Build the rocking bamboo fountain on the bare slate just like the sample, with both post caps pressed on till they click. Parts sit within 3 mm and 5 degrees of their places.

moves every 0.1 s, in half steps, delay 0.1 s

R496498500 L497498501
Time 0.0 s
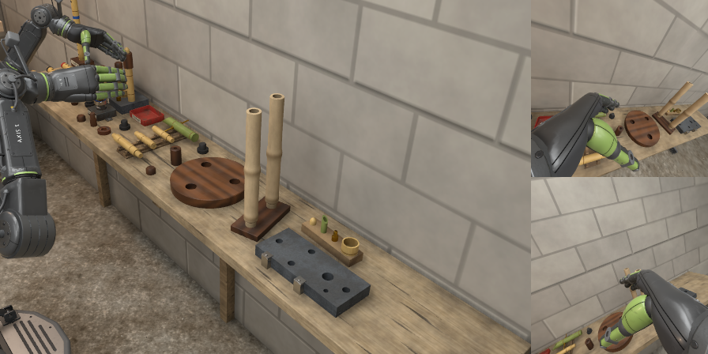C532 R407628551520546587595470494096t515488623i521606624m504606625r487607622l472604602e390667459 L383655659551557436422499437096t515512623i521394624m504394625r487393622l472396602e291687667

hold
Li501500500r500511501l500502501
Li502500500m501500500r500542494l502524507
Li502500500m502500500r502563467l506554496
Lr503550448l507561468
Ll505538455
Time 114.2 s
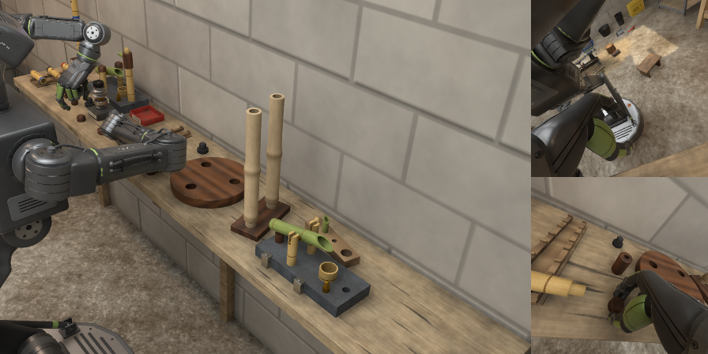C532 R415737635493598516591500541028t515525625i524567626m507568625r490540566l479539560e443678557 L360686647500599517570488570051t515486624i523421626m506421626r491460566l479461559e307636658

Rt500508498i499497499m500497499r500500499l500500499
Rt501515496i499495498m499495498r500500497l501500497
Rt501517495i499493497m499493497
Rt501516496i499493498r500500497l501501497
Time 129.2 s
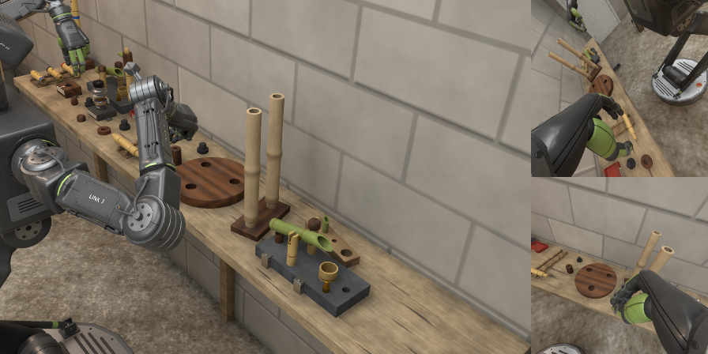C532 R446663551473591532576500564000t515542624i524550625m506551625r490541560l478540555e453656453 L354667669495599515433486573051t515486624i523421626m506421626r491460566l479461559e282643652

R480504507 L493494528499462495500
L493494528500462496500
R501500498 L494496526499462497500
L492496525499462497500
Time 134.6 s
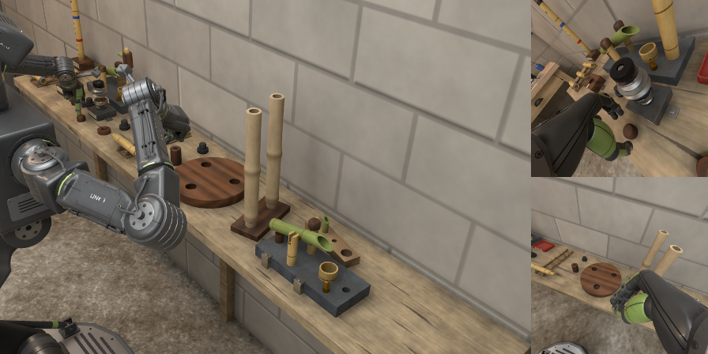C532 R442664552472591532576500565000t515542624i524550625m506551625r490541560l478540555e453656454 L337729724500600500516500401049t515485624i523422626m506422626r491460566l479461559e281659654

L502532497t500496500i500506500m500506500
Re500498500 L501530498t500496500i500506500m500506500e507512504
L498524499t500496500i500506500m500506500
L498514499t500496500i500506500m500506500
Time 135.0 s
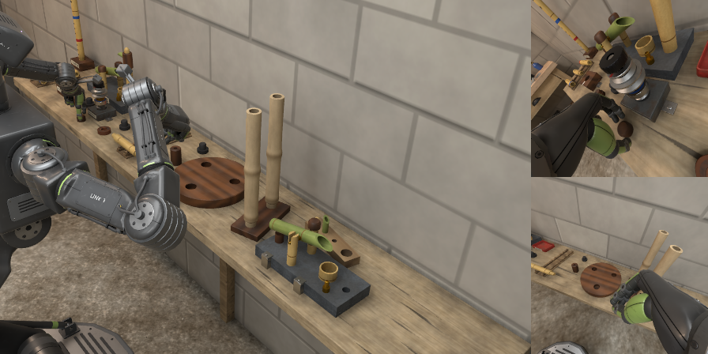C532 R442664552472591532576501565000t515542624i524550625m506551625r490541560l478540555e453656454 L337736723500600500516500401035t515480624i523429626m506430626r491460566l479461559e283660655

L501504498502500501500t500496500i500506500m500506500
Lt500496500i500506500m500506500
Lt500498499i500502499m500502499
Lt501491498i500503498m500503498r500500499l500499499
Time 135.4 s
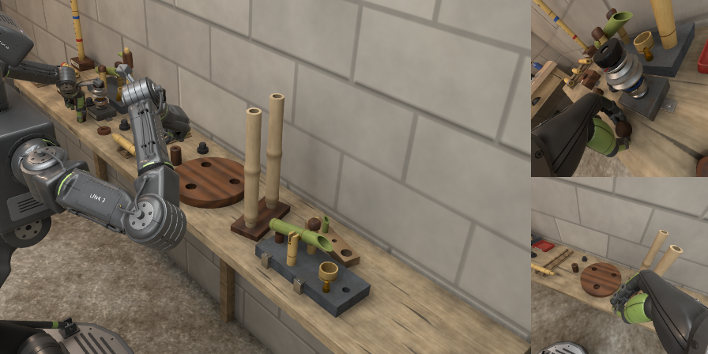C532 R442664552472591532576500565000t515542624i524550625m506551625r490541560l478540555e453656454 L337738723499600500516501401027t515477625i523436626m506436626r491460566l479461559e284661655

Lt501485496i499505498m500505497r500500497l500500498
Lt501483496i499507498m500507497l501500497
Li499508498r500500497l501500497
Lm500508497r499500497
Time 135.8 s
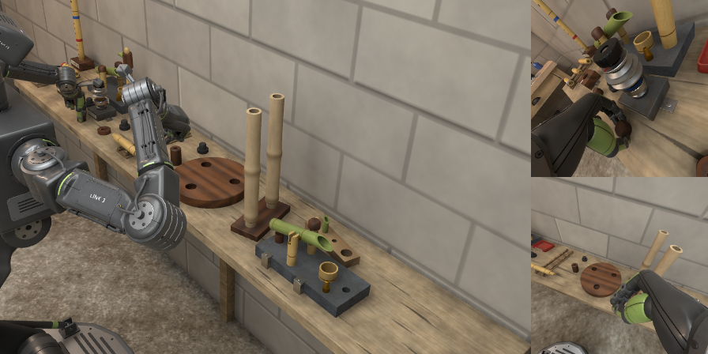C532 R442664552472591532576500565000t515542624i524550625m506551625r490541560l478540555e453656454 L337738723499600500516500401024t515475624i524436625m506436625r491460563l479461557e284661655

Ll500500498
Lr500500497l500500498
L500494500
L500480496r500499497l500499498
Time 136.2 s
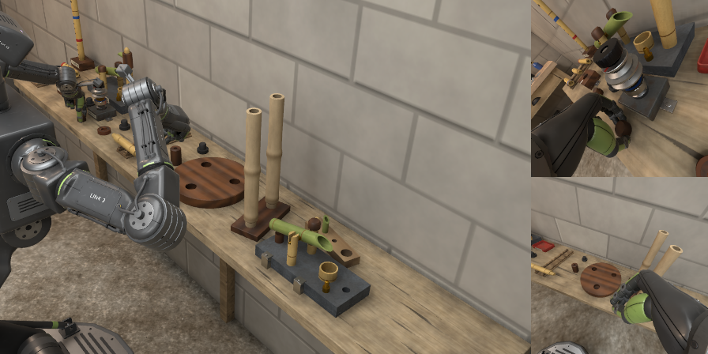C532 R442664552472591532576500565000t515542624i524550625m506551625r490541560l478540555e453656454 L337738723500600500516500401024t515475624i524436625m506436625r490460560l479461554e284661655

L503462490500498500500
L513454466500496500500
L524454440500494500500t502485497r500499498l500499499
L532458419500494500500
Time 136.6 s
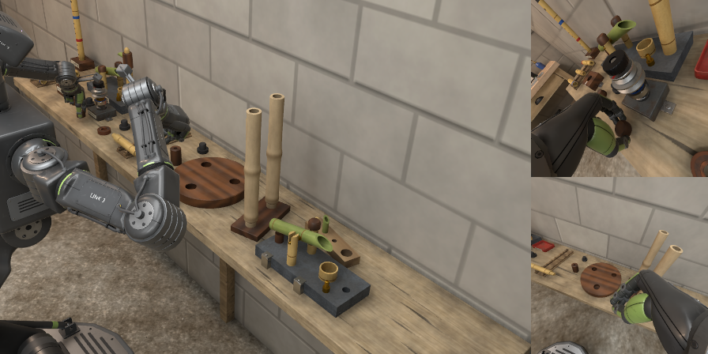C532 R442664552472591532576500565000t515542624i524550625m506551625r490541560l478540555e453656454 L338732720500600500517500402024t515475624i524436625m506436625r490459558l479460552e281660654

L537460410500494500500
L540464405498494499500r499499499l500499499
L539466407497494501500
L538468404499494502500
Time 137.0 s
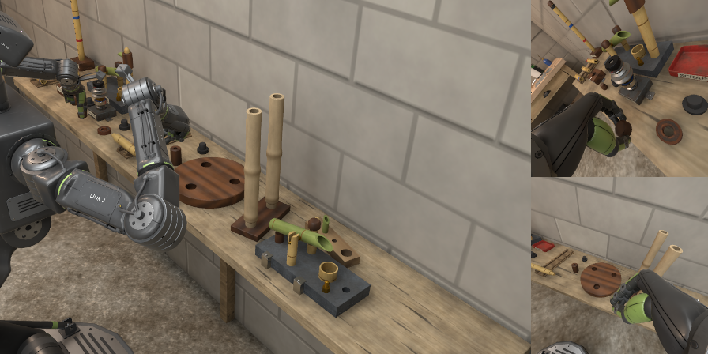C532 R442664552472591532576500565000t515542624i524550625m506551625r490541560l478540555e453656454 L345723702500600501522501402024t515475624i524436625m506436625r490458556l478459551e279660653

L538468404499494502500
L540468405e535480516
L539468407497496501500e540474519
L535470414498494499500
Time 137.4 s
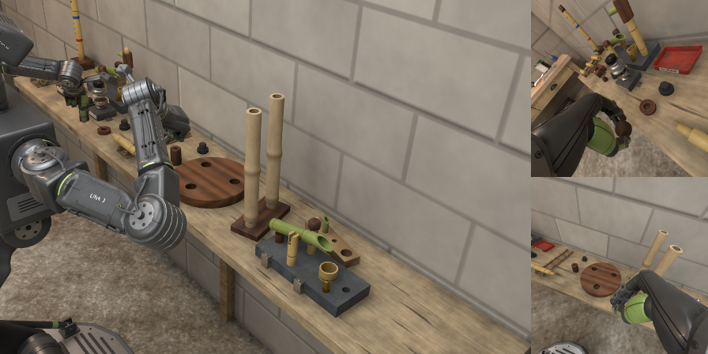C532 R442664552472591532576500565000t515542624i524550625m506551625r490541560l478540555e453656454 L353716682500600501525501403024t515475624i524436625m506436625r489458556l478458551e284658655

L531476423497494501500
L524480444499494502500
L516486461
L508492479498498499500
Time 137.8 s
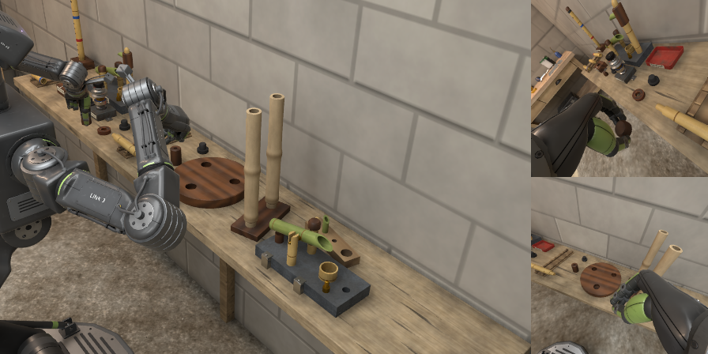C532 R442664552472591532576501565000t515542624i524550625m506551625r490541560l478540555e453656454 L360711665500600501530501405024t515475624i524436625m506436625r489458556l478458551e295653659

L502496492
hold
hold
hold
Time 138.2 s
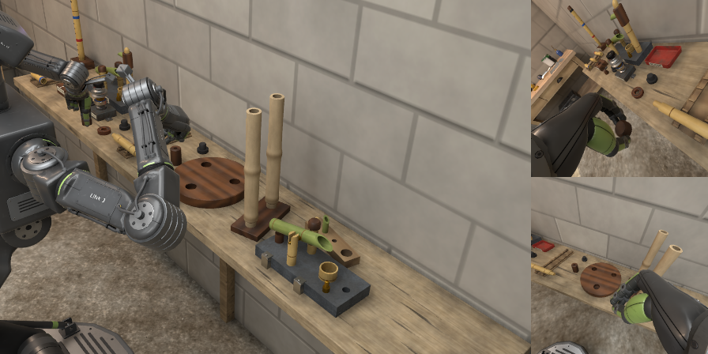C532 R442664552472591532576500565000t515542624i524550625m506551625r490541560l478540555e453656454 L361710663500600500530500405024t515475624i524436625m506436625r489458556l478458551e295653659

hold
L498500499
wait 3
B500499500
B500495500
B500488500
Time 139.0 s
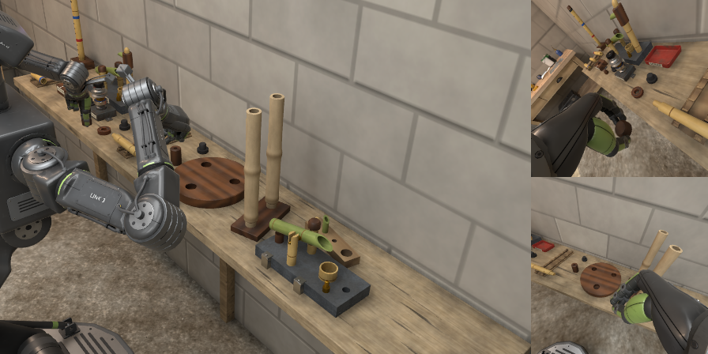C532 R442664552472591532576500565000t515542624i524550625m506551625r490541560l478540555e454656453 L361710663500600500530500405024t515475624i524436625m506436625r489458556l478458551e296653659

L501498498 B500481500
B500474500
B500467500
B500461500
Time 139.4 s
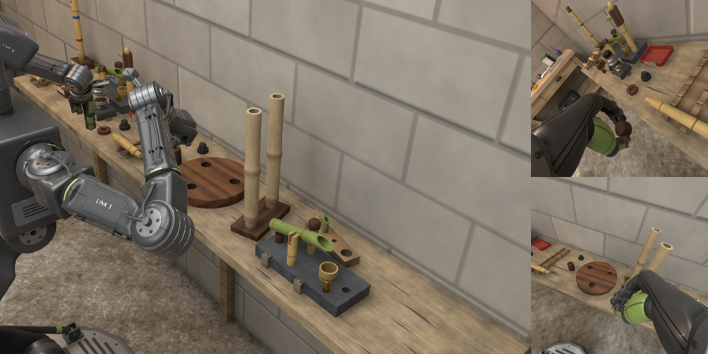C532 R448664545472591532576500565000t515542624i524550625m506551625r490541560l478540555e458656448 L366711657500600500530500405024t515475624i524436625m506436625r489458556l478458551e300653654

B500457500
L501498498 B500452500
B500447501
B500442501
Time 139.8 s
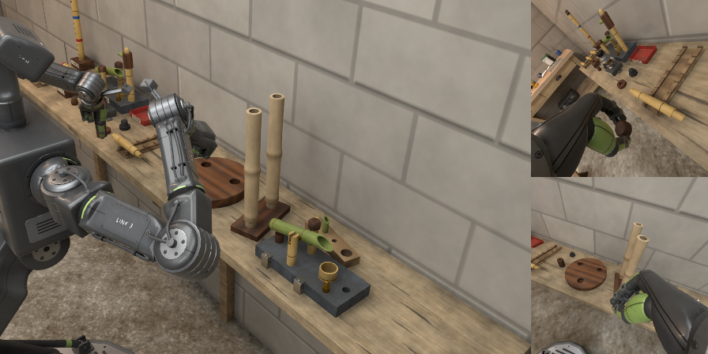C532 R461664531472591531576500565000t515542624i524550625m506551625r490541560l478540555e470656434 L379711642500600500530500405024t515475624i524436625m506436625r489458556l478458551e312653640

B500439500
B500435500
B500434500
B500433500
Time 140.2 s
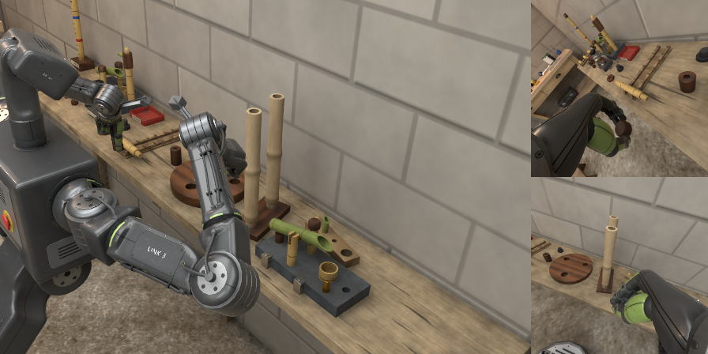C532 R479664510472591532576500565000t515542624i524550625m506551625r490541560l478540555e487656414 L397710622500600500530500405024t515475624i524436625m506436625r489458556l478458551e329653620

B500431500
B500430501
B500430501
B500431500
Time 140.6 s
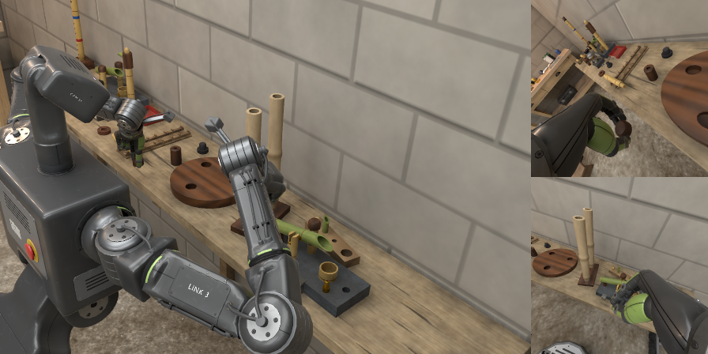C532 R498664488472591531575500566000t515542624i524550625m506551625r490541560l478540555e507656393 L416711600500600500531500405024t515475624i524436625m506436625r489458556l478458551e348653598

B500434500
B500436500
B500439501
B500442500
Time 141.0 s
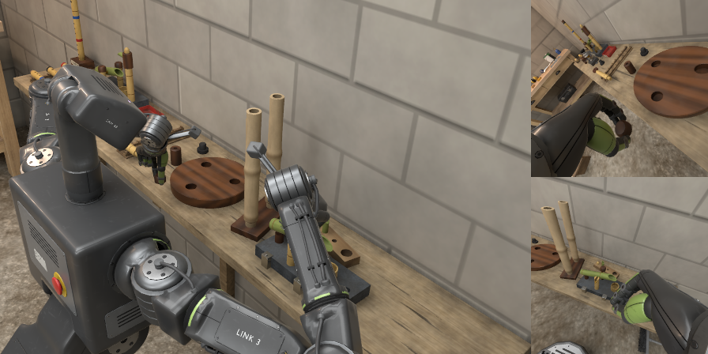C532 R517664466472591532575500566000t515542624i524550625m506551625r490541560l478540555e526656371 L435710578500600500531500405024t515475624i524436625m506436625r489458556l478458551e367653576

B500446500
B500451500
B500456501
B500462500
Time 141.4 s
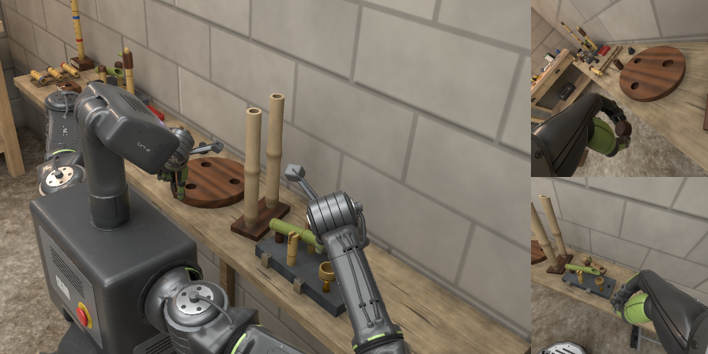C532 R532664449472591532575500566000t515542624i524550625m506551625r490541560l478540555e542656353 L450710561500600500531500405024t515475624i524436625m506436625r489458556l478458551e383653558

B500467500
B500474500
B500481500
Lt502484496m500507497r500499500 B500487500
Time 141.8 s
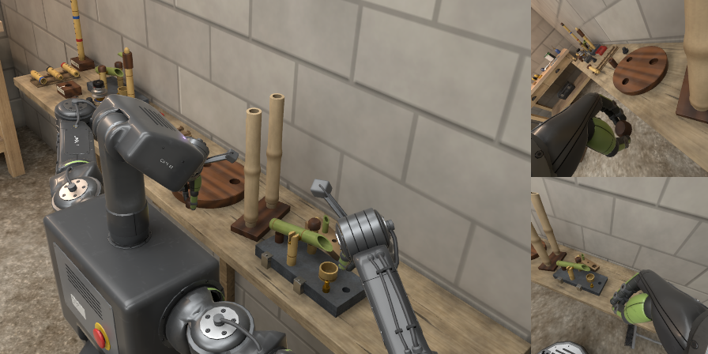C532 R541664440472591532575500566000t515542624i524550625m506551625r490541560l478540555e551656343 L458710551500600500531500405024t515475624i524436625m506436625r489458556l478458551e392653548

B500493500
hold
hold
hold
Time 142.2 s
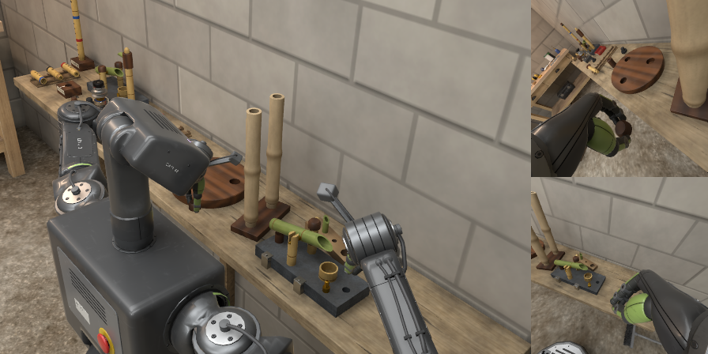C532 R542664438472591532575500566000t515542624i524550625m506551625r490541560l478540555e554656340 L460710549500600500531500405024t516475624i524436625m507436625r490457556l478458551e394653545

hold
hold
L518496490500498500500
L537494480500496500500
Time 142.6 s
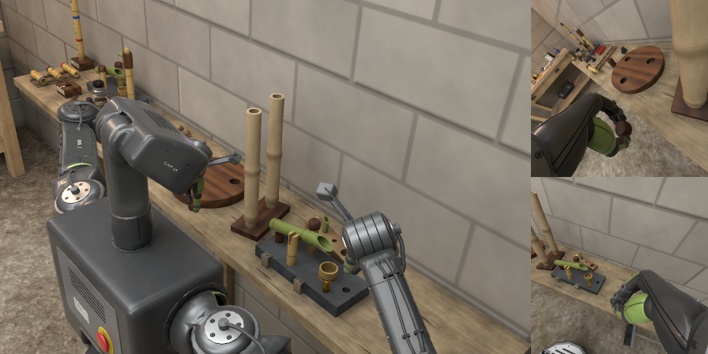C532 R542664438472591532575500566000t515542624i524550625m506551625r490541560l478540555e553656340 L461710549500600500531500405024t516475624i524436625m507436625r490457556l478458551e396653545

L558490472502496501500
L574488465501496503500e603458510
L587486459499496502500e620432497
L593482457500494500500e621428483
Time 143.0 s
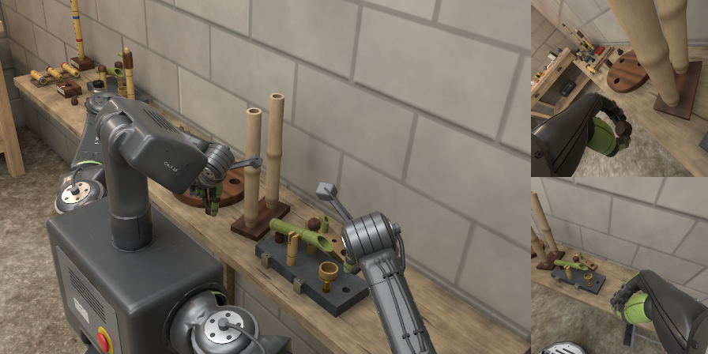C532 R542664438472591531575500566000t515542624i524550625m506551625r490541560l478540555e553656340 L474709543499600500534501406024t516475624i524436625m507436625r490457556l478458551e411648547

L592480454500494500500e616446476
L592480454500496500500e613454467
L592482454500496500500e607466461
L592484454500496500500e603470452
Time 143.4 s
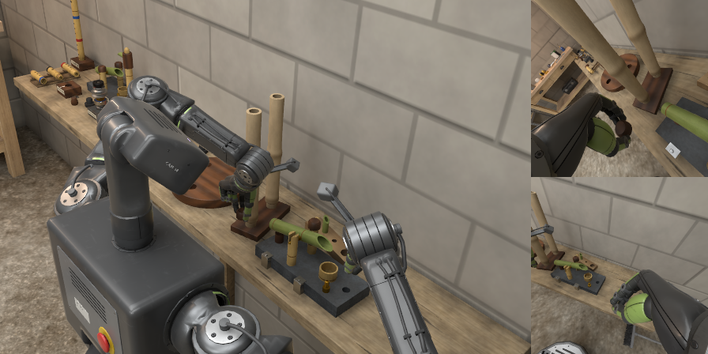C532 R542664438472591532575501566000t515542624i524550625m506551625r490541560l478540555e553656340 L494705533498600501537501407024t516475624i524436625m507436625r490457556l478458551e436636542

L592484454500496500500e598474444
L591482456501496498500e588486445
L580488459501496498500e578502451
L566494467500496500500e565510457
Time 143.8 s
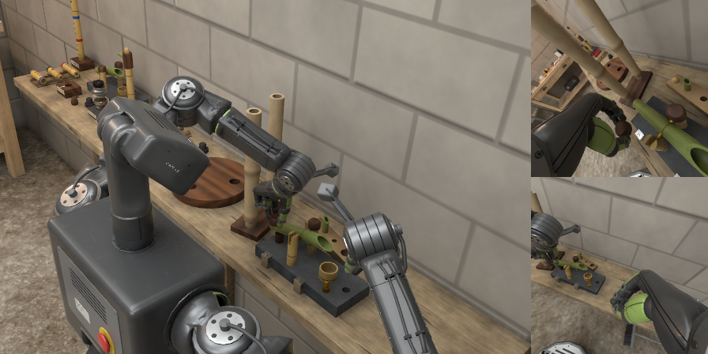C532 R542664438472591532575501566000t515542624i524550625m506551625r490541560l478540555e553656340 L514702523498600501541502409024t516475624i524436625m507436625r490457556l478458551e458630531

L545504478500496500500
L527510486
L510508494
L503502499
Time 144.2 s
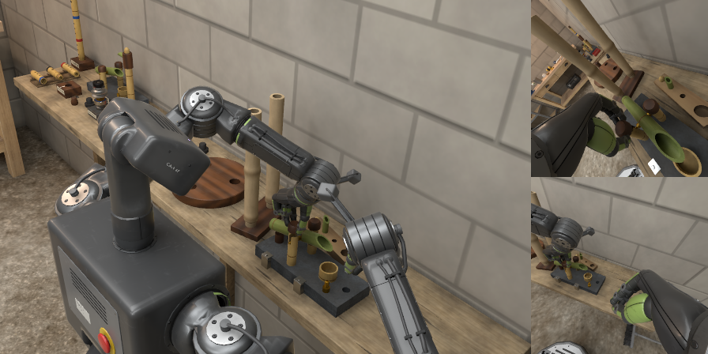C532 R542664438472591532575501566000t515542624i524550625m506551625r490541560l478540555e554656340 L523703518497600501543502410024t516475624i524436625m507436625r490457556l478458551e468633524

hold
hold
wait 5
L495498501
hold
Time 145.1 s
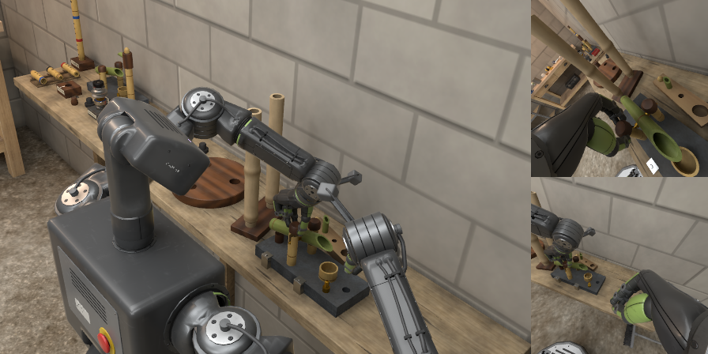C532 R542664438472591532575501566000t515542624i524550625m506551625r490541560l478540555e554656340 L523703519498600501543502410024t516475624i524436625m507436625r490457556l478458551e469633524

hold
hold
L496500500
L493504500
L492506502499498497500
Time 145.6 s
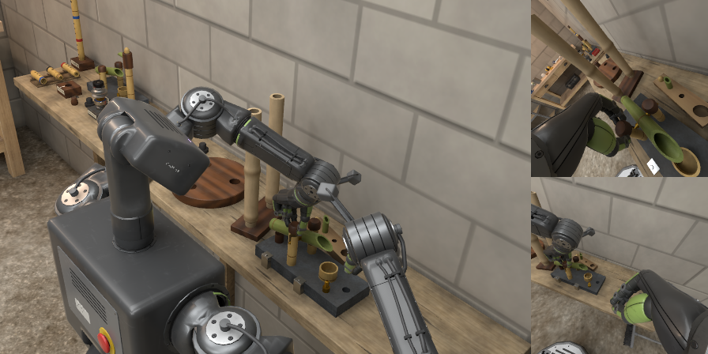C532 R542664438472591532575501566000t515542624i524550625m506551625r490541560l478540555e554656340 L523704519498600501543502410024t516475624i524436625m507436625r490457556l478458551e468633524

L494508503
L495508501
L495508501
L497506501
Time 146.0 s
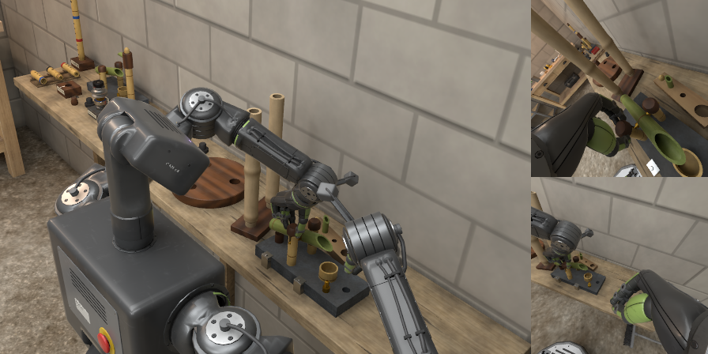C532 R542664438472591532575501566000t515542624i524550625m506551625r490541560l478540555e554656340 L522706519499600501543501410024t516475624i524436625m507436625r490457556l478458551e468634525

L497506501
L497508501
L497510501
L497512501
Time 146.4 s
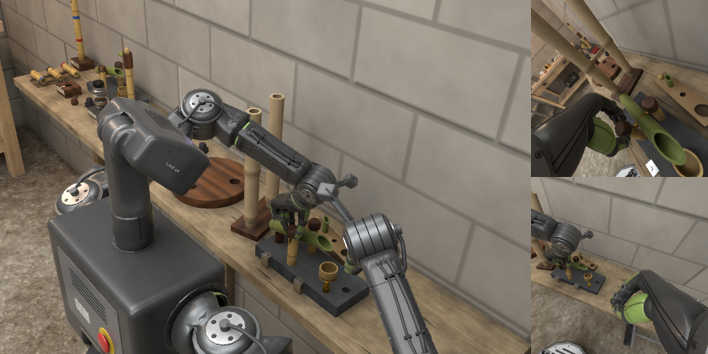C532 R542664438472591532575500566000t515542624i524550625m506551625r490541560l478540555e554656340 L522707519499600501543501410024t516475624i524436625m507436625r490457556l478458551e468636525

L497494501
hold
hold
hold
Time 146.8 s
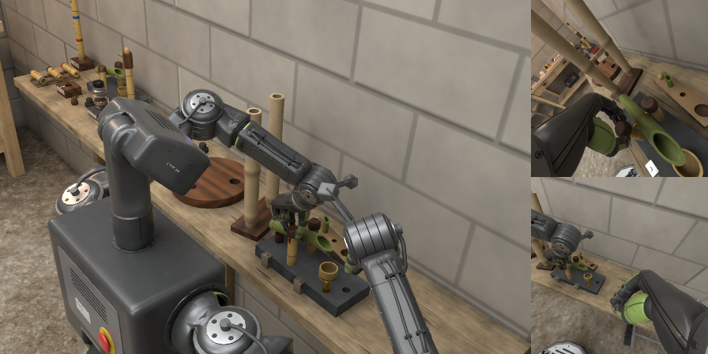C532 R542664438472591532575501566000t515542624i524550625m506551625r490541560l478540555e554656340 L522707519499600501543501410024t516475624i524436625m507436625r490457556l478458551e468635525

hold
hold
L497494501
L497492501
L497492501
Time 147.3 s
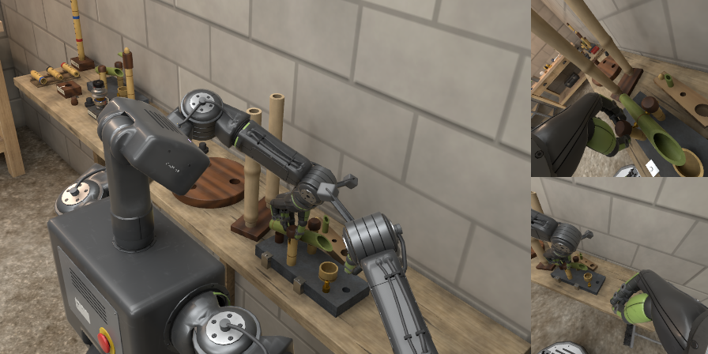C532 R542664438472591532575501566000t515542624i524550625m506551625r490541560l478540555e554656340 L522707519499600501543502410024t516475624i524436625m507436625r490457556l478458551e468635525

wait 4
Lt501484496m499506498
hold
hold
L498498499501502503500
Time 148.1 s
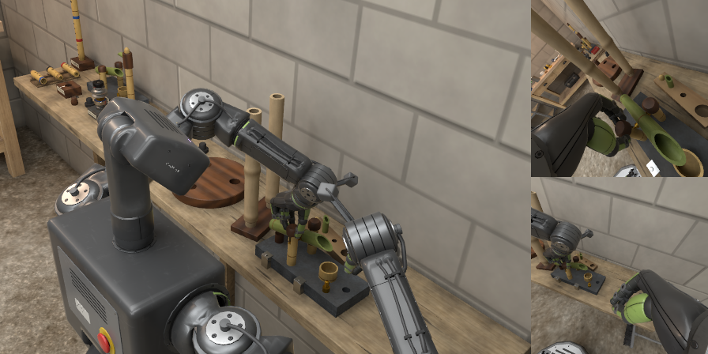C532 R542664438472591532575501566000t515542624i524550625m506551625r490541560l478540555e554656340 L522706519499600501543502410024t516475624i524436625m506436625r490457556l478458551e468635525

L502496497501502505500
L502496497500500507500
hold
L497500501
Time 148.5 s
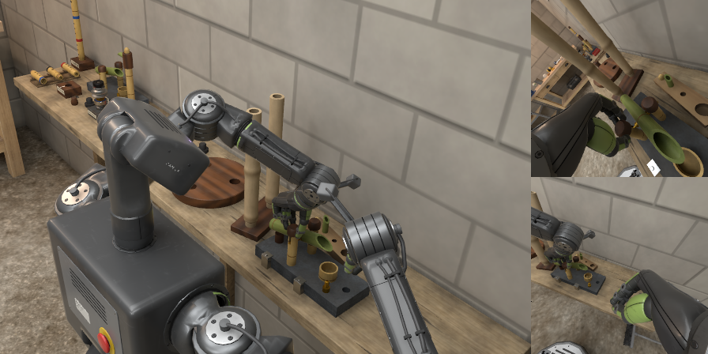C532 R542664438472591532575501566000t515542624i524550625m506551625r490541560l478540555e554656340 L523706519495600501543503410024t516475624i524436625m506436625r490457556l478458551e469635524

L497504501
L497506501
L497508501
L497508501
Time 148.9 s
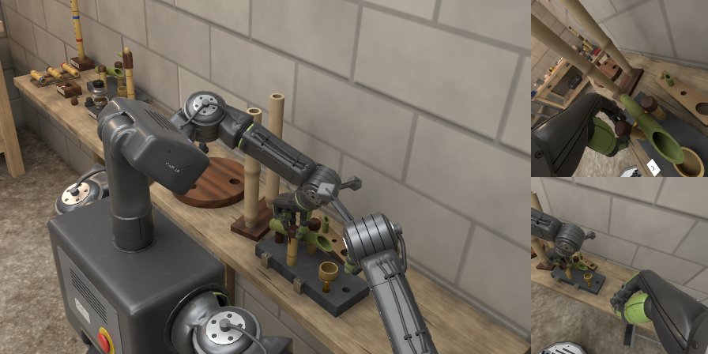C532 R542664438472591532575501566000t515542624i524550625m506551625r490541560l478540555e554656340 L523707519495600501543504410024t516475624i524436625m506436625r490457556l478458551e470636524

L497508501
L497508501
L498508499
L498504499
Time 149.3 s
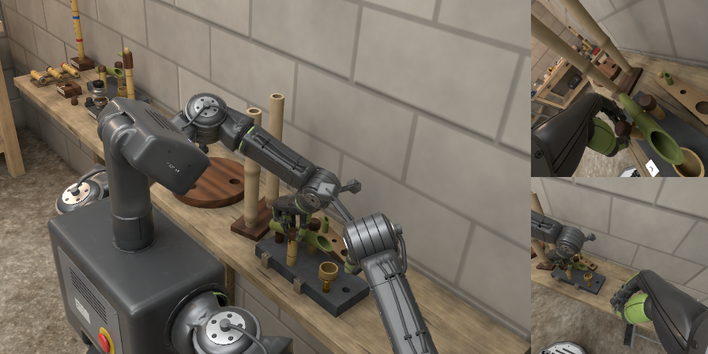C532 R542664438472591532575501566000t515542624i524550625m506551625r490541560l478540555e554656340 L523709519495600501543504410024t516475624i524436625m506436625r490457556l478458551e470637524

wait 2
Lt500492498i499504499m500503499
Lt501500500i500501500m500501500
L497498501t500502500i500498500m500498500
L498494499t500504500i500496500m500496500
L498482499500500496500t500504500i500495500m500495500
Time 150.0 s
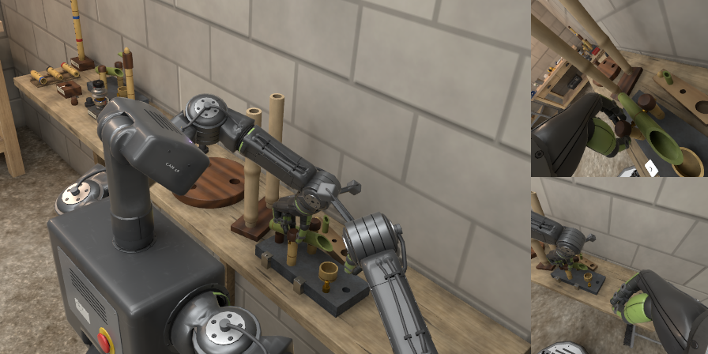C532 R542664438472591532575501566000t515542624i524550625m506551625r490541560l478540555e554656340 L523709519495600501543504410028t515477624i524434625m506434625r490457556l478458551e470637524

L499470497500500493500t500502500i500497500
L498466496498500492500t500499500i500497500m500496500r500502503l501502504
L498472496497500494500i500498500r500501503l500501503
L498482499r500502506l501502506
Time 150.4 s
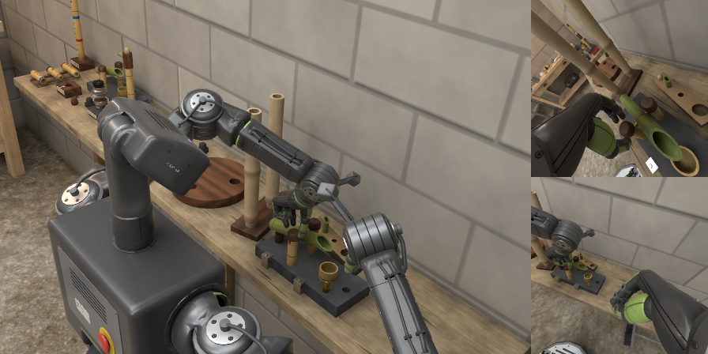C532 R542664438472591532575500566000t515542624i524550625m506551625r490541560l478540555e554656340 L523703518500600500543500410035t515478624i524429625m506428625r490458558l478460553e468634525

Lr500501504l500501503
Ll500500503
Lr500500502l500500502
Lt500495500i500505500m501505500r500501504l501500503
hold
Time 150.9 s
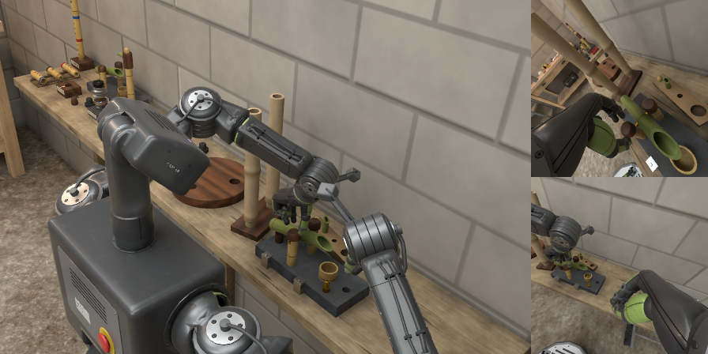C532 R542664438472591532575501566000t515542624i524550625m506551625r490541560l478540555e554656340 L523703518500600500543500410034t515478624i524429625m506428625r490459563l478461558e467634525

Li500505500m500505500r500500502
Lt499496500i500506500m500505500
Li500505500m500505500
Lt500496500i500506500m500505500
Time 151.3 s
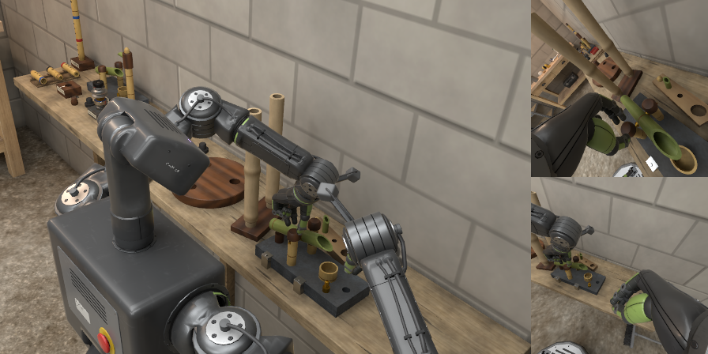C532 R542664438472591532575501566000t515542624i524550625m506551625r490541560l478540555e554656340 L523703518500600500543500410023t515473624i524435626m506434625r490460566l479461560e467634525

Lt500496500i500506500m500506500
Lt500496500i500506500m500506500
Lt500496500i500506500m500506500
Lt500496500i499506500m500506500
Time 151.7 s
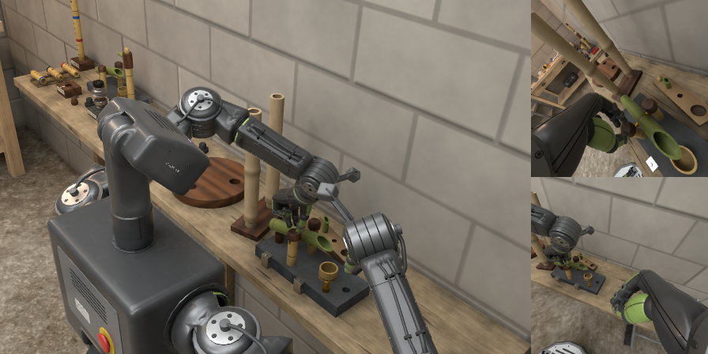C532 R542664438472591532575501566000t515542624i524550625m506551625r490541560l478540555e554656340 L523703518500600500543500410011t515468624i524443626m506441626r490460566l479461560e467634525

Lt500496500i499505500m500506500
Lt500496500
Lt500496500i500502499
L497502501t500496500
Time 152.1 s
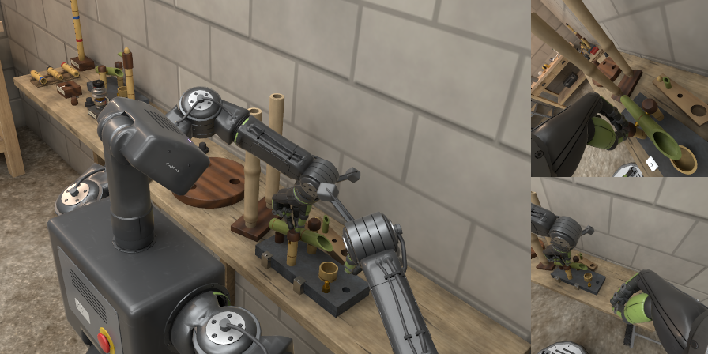C532 R542664438472591532575501566000t515542624i524550625m506551625r490541560l478540555e554656340 L523703518500600500543500410000t515463624i523448626m507448626r490460566l479461560e467634525

L497508501t500495500m500501500
L497510501t500499499i500501500m500502499
L498510499t500494498i499504499m499504498r500500499l500500499
L497510498t501488496i498507498m499506497r500500497l500500497
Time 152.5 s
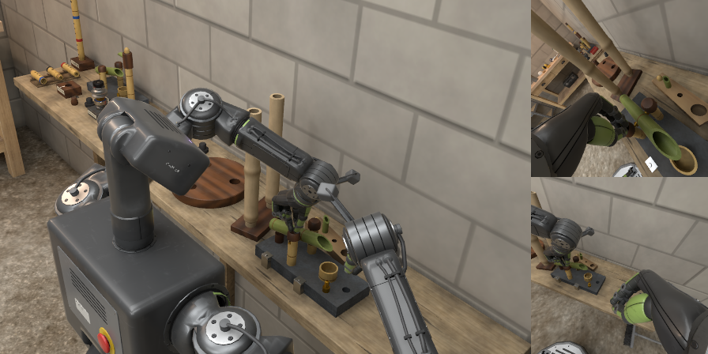C532 R542664438472591532575501566000t515542624i524550625m506551625r490541560l478540555e554656340 L523704518500600500543500410000t515460625i524449625m507449626r490460566l479461560e468635525

L497514498498500499500t501488496l501500497
L496518500t502485494i498507497m500506497r500500497
L497522498r500500497l501499498
L497526498l501500498
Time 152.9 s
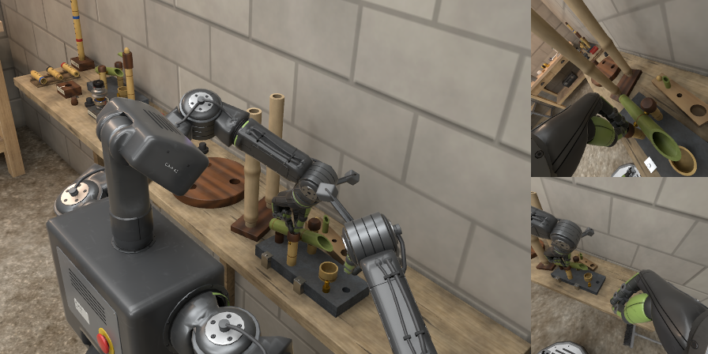C532 R542664438472591532575500566000t515542624i524550625m506551625r490541560l478540555e554656340 L523705518501600500543500410000t515458624i523451625m506451624r490460563l479461557e468635525

L498530496r500500497l500500498e509510496
L500500500499500502500l500500498e501500498
L498500499r500499497l500500498
Ll500499498
